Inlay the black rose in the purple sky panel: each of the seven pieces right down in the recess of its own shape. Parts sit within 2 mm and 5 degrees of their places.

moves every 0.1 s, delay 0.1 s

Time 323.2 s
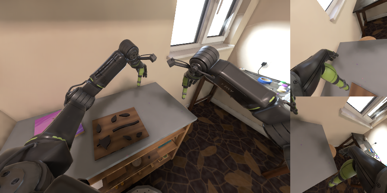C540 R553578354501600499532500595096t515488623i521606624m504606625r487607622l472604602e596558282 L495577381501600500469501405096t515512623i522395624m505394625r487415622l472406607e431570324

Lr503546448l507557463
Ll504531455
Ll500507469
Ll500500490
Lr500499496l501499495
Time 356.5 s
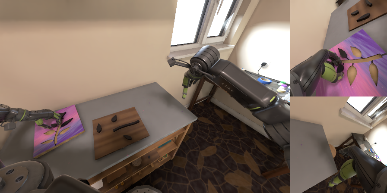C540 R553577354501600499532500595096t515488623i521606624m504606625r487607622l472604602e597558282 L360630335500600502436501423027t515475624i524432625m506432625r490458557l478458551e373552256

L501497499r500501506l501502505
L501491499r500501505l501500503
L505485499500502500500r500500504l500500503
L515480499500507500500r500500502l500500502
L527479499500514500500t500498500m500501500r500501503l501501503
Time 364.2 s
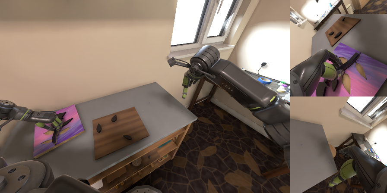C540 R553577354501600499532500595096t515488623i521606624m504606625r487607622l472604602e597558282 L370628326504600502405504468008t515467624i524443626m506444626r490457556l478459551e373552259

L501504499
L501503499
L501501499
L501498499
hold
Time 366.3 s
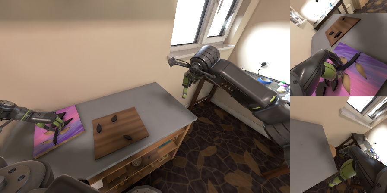C540 R553577354501600499532500595096t515488623i521606624m504606625r487607622l472604602e597558282 L371628327503600502405504468018t515470624i524437625m506437625r490459563l479461557e373552259

L526480500t500510500i500490500m500490500r500500502
L541484501500499500500t500511500i500489500m500489500r500501502
L551489502500499501500l501500501
L554493502500498501500
L555496503
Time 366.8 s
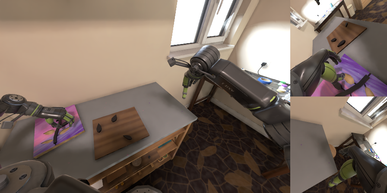C540 R553577355501600499532500595096t515488623i521606624m504606625r487607622l472604602e597558282 L390620328503600502406503466039t515480624i524426625m506426625r490460566l479461559e373548253

L555498503500498500500
L555500502
L554502502499499500500
L551504502499499500500
L541507501500499500500
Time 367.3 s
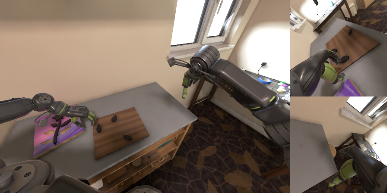C540 R553577355501600499532500595096t515488623i521606624m504606625r487607622l472604602e597558282 L420621330502600501407502463040t515480624i524426625m506426625r490460566l479461559e373547256

L529509500501499500500
L515509500
L506507499
L501503499500500500500
hold
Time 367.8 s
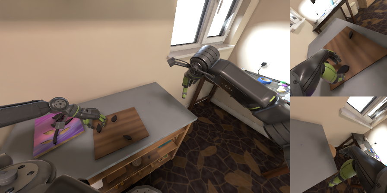C540 R553577354501600499532500595096t515488623i521606624m504606625r487607622l472604602e597558282 L430625331501600501407502462040t515480624i524426625m506426625r490460566l479461559e373549262

hold
L501503498500499501500
L501508498
L500510498
L500509499t500493500i500505500m500506500
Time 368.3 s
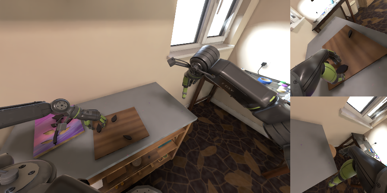C540 R553577354501600499532500595096t515488623i521606624m504606625r487607622l472604602e597558282 L430628331501600501408501461040t515480624i524426625m506426625r490460566l479461559e374549263

L501506499t500487500i500511500m500512500
L501503499i500511500m500511500
L500501499t500496500i499504500m500505500
Lt500497499i499500500m500502499
Lt501491497i499502499m500504498r500500498l500500499
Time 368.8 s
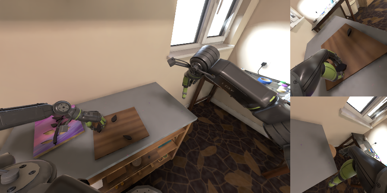C540 R553577354501600499532500595096t515488623i521606624m504606625r487607622l472604602e597558282 L430631331501600501408501462024t515473625i524434626m506434626r490460566l479461559e374550265

Lt501485495i499505498m500506497r500500497l500500497
Li499506498m500507497
Lt501486496i499507498r500500497l501499497
Lt500491498i500505499m500505498r500500497
Ll501499498
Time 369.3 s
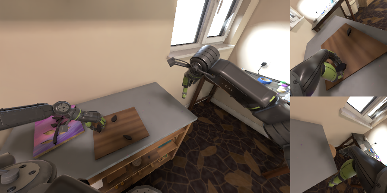C540 R553577354501600499532500595096t515488623i521606624m504606625r487607622l472604602e597558282 L430631331501600501408501462022t516471624i524433625m507434625r490460562l479460556e374550265

L501498499r500499497l500500498
L501493499l500500498
L500487499
L495480499500503500500i499504499r500499497l500499498
L488476498500508500500
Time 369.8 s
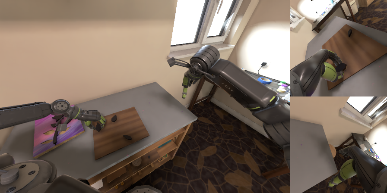C540 R553577354501600499532500595096t515488623i521606624m504606625r487607622l472604602e597558282 L430628331501600501407501462023t515472624i524434625m507434625r490459559l479460553e374549263

L474479497500516500500
L462484496500523500500
L455490496500527500500t500488497i499505499m499506498r500499499
L453495495500529500500t500486497i499506499m499507498
L453497495499529500500t501486496
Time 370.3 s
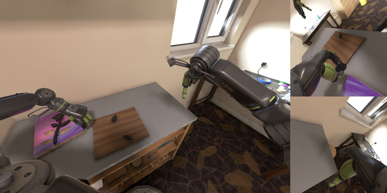C540 R553577355501600499532500595096t515488623i521606624m504606625r487607622l472604602e597558282 L411619329501600501400501499022t515472624i524434625m506434625r490458556l478459551e373549261

L453499495499529501500
L453502495499529501500i499507498
L454504495499528501500
L461507496500524501500
L471509496500518501500
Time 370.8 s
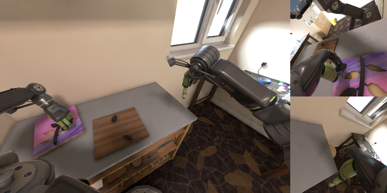C540 R553577354501600499532500595096t515488623i521606624m504606625r487607622l472604602e597558282 L386620327501600500413501550022t515471624i523434625m506434625r490457556l478459551e375554270

L483510497499510502500
L493509498499505502500
L499506499500502501500t500489497i500505499m500506498
L500503499t500491498i500504499m500505498
hold
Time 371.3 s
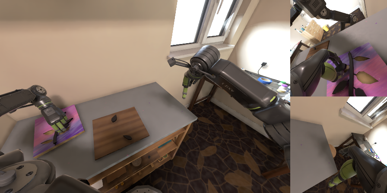C540 R553577354501600499532500595096t515488623i521606624m504606625r487607622l472604602e597558282 L379625326500600500421500561022t515471624i524434625m506434625r490457556l478459551e377557275

hold
hold
L501500498500499500500
L500502498501498500500
L500504498501497500500
